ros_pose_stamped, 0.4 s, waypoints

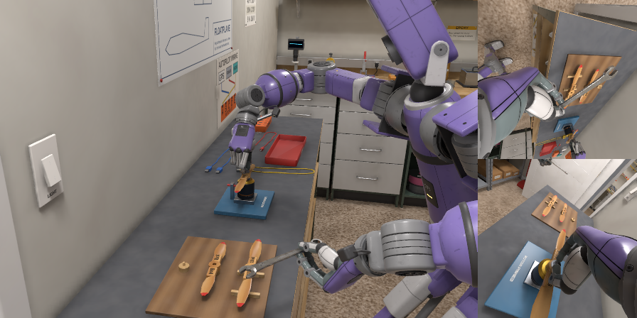R 463 -250 106, 0 0 -100, 38 93 0, 2, tips 19 35 106, 18 58 108, 7 44 63, -10 43 56. L 420 243 149, 43 -90 0, 0 0 100, 0, tips 16 -40 124, 24 -54 125, 6 -53 124, -10 -38 58. Base. Camera 623 916 583, -11 -93 -35, -99 12 1
right_pose: {position: {x: 0.4633, y: -0.2501, z: 0.1057}, orientation: {x: 0.192, y: 0.981, z: 0.000, w: 0.000}}
right_gripper: {position: 0.0018}
right_thumb: {thumb_x: 0.0193, thumb_y: 0.0346, thumb_z: 0.1062}
right_index: {index_x: 0.0183, index_y: 0.0582, index_z: 0.1079}
right_middle: {middle_x: 0.0067, middle_y: 0.0445, middle_z: 0.0630}
right_ring: {ring_x: -0.0100, ring_y: 0.0429, ring_z: 0.0556}
left_pose: {position: {x: 0.4200, y: 0.2433, z: 0.1490}, orientation: {x: 0.689, y: 0.155, z: 0.158, w: 0.690}}
left_gripper: {position: 0.0000}
left_thumb: {thumb_x: 0.0161, thumb_y: -0.0396, thumb_z: 0.1241}
left_index: {index_x: 0.0240, index_y: -0.0537, index_z: 0.1251}
left_middle: {middle_x: 0.0056, middle_y: -0.0527, middle_z: 0.1243}
left_ring: {ring_x: -0.0099, ring_y: -0.0381, ring_z: 0.0584}
base: {forward: 0.0000, left: 0.0000, turn_left: 0.000}

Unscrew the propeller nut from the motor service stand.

right_pose: {position: {x: 0.4627, y: -0.2474, z: 0.1055}, orientation: {x: -0.250, y: 0.968, z: 0.003, w: 0.001}}
right_gripper: {position: 0.0000}
right_thumb: {thumb_x: 0.0187, thumb_y: 0.0415, thumb_z: 0.1029}
right_index: {index_x: 0.0204, index_y: 0.0506, index_z: 0.1045}
right_middle: {middle_x: 0.0067, middle_y: 0.0445, middle_z: 0.0629}
right_ring: {ring_x: -0.0100, ring_y: 0.0429, ring_z: 0.0555}
left_pose: {position: {x: 0.4204, y: 0.2432, z: 0.1498}, orientation: {x: 0.689, y: 0.155, z: 0.158, w: 0.690}}
left_thumb: {thumb_x: 0.0180, thumb_y: -0.0642, thumb_z: 0.1132}
left_index: {index_x: 0.0207, index_y: -0.0420, index_z: 0.1201}
left_middle: {middle_x: 0.0051, middle_y: -0.0417, middle_z: 0.1181}
left_ring: {ring_x: -0.0099, ring_y: -0.0380, ring_z: 0.0584}
base: {forward: 0.0000, left: -0.0001, turn_left: 0.000}
